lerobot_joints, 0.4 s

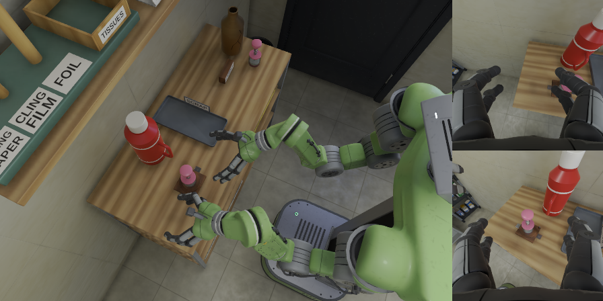R joints -28 -10 60 102 42 -117 128, 525 51 1054, 71 42 -56, 51 -86 0, 126, tips 18 -74 146, 18 74 146, -18 74 146, -18 -74 146. L joints 10 -18 78 97 50 -134 140, 534 277 1089, 77 13 -63, 17 -99 0, 90, tips 18 53 146, 18 -53 146, -18 -52 146, -18 52 146. Torso joints 607. Base. Camera 343 388 1954, 17 -37 -91, -90 -43 1
{"right_j1.pos": -28.2, "right_j2.pos": -10.0, "right_j3.pos": 59.5, "right_j4.pos": 101.8, "right_j5.pos": 41.6, "right_j6.pos": -117.4, "right_j7.pos": 128.3, "right_grip.pos": 100, "right_thumb_x.pos": 18.4, "right_thumb_y.pos": -74.0, "right_thumb_z.pos": 146.1, "right_index_x.pos": 18.4, "right_index_y.pos": 74.4, "right_index_z.pos": 146.2, "right_middle_x.pos": -18.4, "right_middle_y.pos": 74.5, "right_middle_z.pos": 146.3, "right_ring_x.pos": -18.4, "right_ring_y.pos": -74.3, "right_ring_z.pos": 146.4, "left_j1.pos": 10.0, "left_j2.pos": -18.3, "left_j3.pos": 78.5, "left_j4.pos": 96.8, "left_j5.pos": 49.8, "left_j6.pos": -133.8, "left_j7.pos": 139.6, "left_grip.pos": 71, "left_thumb_x.pos": 18.5, "left_thumb_y.pos": 53.1, "left_thumb_z.pos": 146.2, "left_index_x.pos": 18.4, "left_index_y.pos": -52.8, "left_index_z.pos": 146.3, "left_middle_x.pos": -18.4, "left_middle_y.pos": -52.4, "left_middle_z.pos": 146.4, "left_ring_x.pos": -18.4, "left_ring_y.pos": 52.5, "left_ring_z.pos": 146.4, "t1.pos": 606.7, "forward.pos": 0.0, "left.pos": 0.0, "turn_left.pos": 0.0}

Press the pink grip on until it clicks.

{"done": true}
